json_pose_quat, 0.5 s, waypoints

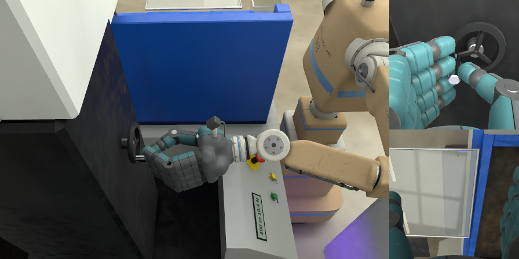R 385 -612 327, 0 0 -100, 0 100 0, 156, tips 0 -96 181, 43 93 184, 14 93 184, -14 93 184, -43 93 184. L 664 537 272, 99 4 -12, 4 -100 -2, 4, tips 0 20 179, 43 -9 180, 14 -9 180, -14 -9 180, -43 -9 180. Camera 555 907 876, 3 -60 -80, -100 -1 -3
{"right": {"position": [0.385, -0.612, 0.327], "rotation": [0.001, 0.001, -1.000, 0.000], "gripper": 0.156, "thumb": [0.000, -0.096, 0.181], "index": [0.043, 0.093, 0.184], "middle": [0.014, 0.093, 0.184], "ring": [-0.014, 0.093, 0.184], "little": [-0.043, 0.093, 0.184]}, "left": {"position": [0.664, 0.537, 0.272], "rotation": [0.022, -0.748, -0.008, -0.663], "gripper": 0.004, "thumb": [0.000, 0.020, 0.179], "index": [0.043, -0.009, 0.180], "middle": [0.014, -0.009, 0.180], "ring": [-0.014, -0.009, 0.180], "little": [-0.043, -0.009, 0.180]}}

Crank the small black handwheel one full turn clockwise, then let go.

{"right": {"position": [0.385, -0.611, 0.327]}, "left": {"position": [0.664, 0.528, 0.317], "rotation": [0.023, -0.747, -0.013, -0.664], "gripper": 0.000, "thumb": [0.000, -0.001, 0.170], "index": [0.043, 0.002, 0.175], "middle": [0.014, 0.002, 0.175], "ring": [-0.014, 0.002, 0.175], "little": [-0.043, 0.002, 0.175]}}
